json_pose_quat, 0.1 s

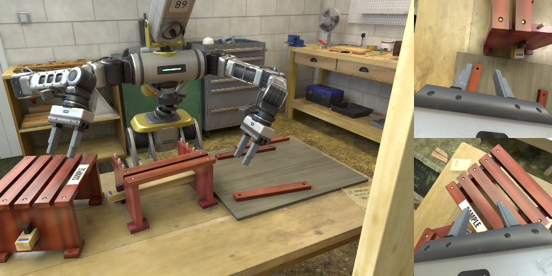R 455 -426 227, 41 -41 -82, -71 -71 0, 60. L 561 74 154, -3 -48 -88, -100 7 0, 47. Base. Camera 1318 -362 580, -85 36 -38, 39 92 -2
{"right": {"position": [0.455, -0.426, 0.227], "rotation": [0.115, 0.881, -0.366, 0.278], "gripper": 0.060}, "left": {"position": [0.561, 0.074, 0.154], "rotation": [0.180, 0.662, -0.707, 0.169], "gripper": 0.047}, "base": [0.000, 0.000, 0.000]}

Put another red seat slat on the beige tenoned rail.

{"right": {"position": [0.455, -0.426, 0.226]}, "left": {"position": [0.573, 0.116, 0.120], "rotation": [0.175, 0.651, -0.721, 0.162]}}
